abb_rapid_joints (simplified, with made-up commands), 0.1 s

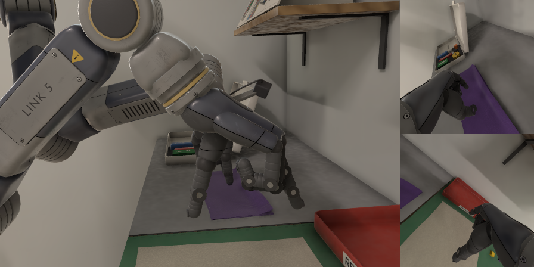R joints -27 16 32 117 -4 -93 -8, 461 -198 112, 0 0 -100, 100 1 0, 72, tips 15 -12 123, 15 106 124, 6 44 74, -10 40 66, -21 39 60. L joints -63 37 50 78 -67 -100 99, 480 111 39, 17 1 -98, 2 -100 0, 28, tips 15 -17 124, 15 -76 125, 6 -43 74, -10 -40 66, -22 -39 59. Torso joints 604. Base. Camera 396 -544 274, 5 97 -22, 100 -6 -5
T_ROB_R: MoveAbsJ [-27.3,15.7,31.9,117.3,-4.0,-93.3,-8.2], v10, fine, tool0;
T_ROB_R: g_MoveTo 72.3;
T_ROB_R: Set_thumb [14.9,-12.4,122.9];
T_ROB_R: Set_index [14.8,106.0,123.5];
T_ROB_R: Set_middle [6.4,43.9,73.8];
T_ROB_R: Set_ring [-10.1,40.1,65.7];
T_ROB_R: Set_little [-21.1,39.2,59.7];
T_ROB_L: MoveAbsJ [-62.8,37.3,50.0,78.2,-67.5,-100.3,99.1], v10, fine, tool0;
T_ROB_L: g_MoveTo 27.8;
T_ROB_L: Set_thumb [15.1,-16.8,124.1];
T_ROB_L: Set_index [15.2,-76.0,125.1];
T_ROB_L: Set_middle [6.4,-43.1,74.3];
T_ROB_L: Set_ring [-10.0,-40.1,66.1];
T_ROB_L: Set_little [-21.6,-38.9,59.2];
Set_torso [603.6];
Set_base [0.0,0.0,0.0];

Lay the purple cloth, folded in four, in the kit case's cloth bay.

T_ROB_R: g_MoveTo 72.0;
T_ROB_R: Set_thumb [15.1,-11.7,123.2];
T_ROB_R: Set_index [14.8,106.0,123.7];
T_ROB_R: Set_middle [6.3,43.9,73.9];
T_ROB_R: Set_ring [-10.1,40.0,65.7];
T_ROB_R: Set_little [-20.8,39.2,59.9];
T_ROB_L: MoveAbsJ [-62.3,37.5,50.1,76.9,-67.5,-99.8,100.1], v60, fine, tool0;
T_ROB_L: g_MoveTo 28.1;
T_ROB_L: Set_thumb [15.0,-16.9,124.1];
T_ROB_L: Set_index [15.1,-76.3,125.1];
T_ROB_L: Set_middle [6.4,-43.5,73.6];
T_ROB_L: Set_ring [-10.0,-40.2,66.0];
T_ROB_L: Set_little [-21.2,-39.7,58.7];
